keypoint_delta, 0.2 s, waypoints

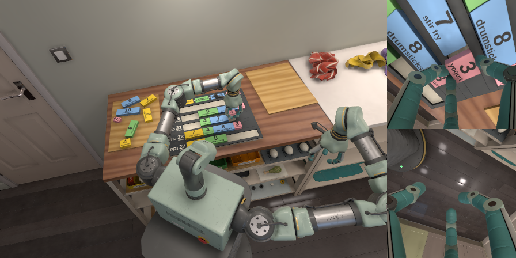R 440 876 498, 0 100 0, 100 0 10, 48, tips 0 -54 147, 18 11 147, -19 10 147. L 112 981 836, 1 100 -8, -17 8 98, 31, tips 0 48 146, 10 -6 147, -9 -6 147. Base. Camera 1041, -8 79 61, 99 10 0

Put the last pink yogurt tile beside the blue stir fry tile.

R500500500495500499504500500t500500500i500500500m500500500 L500505496503498490498501519t500487498i495507496m505507497 B500500500
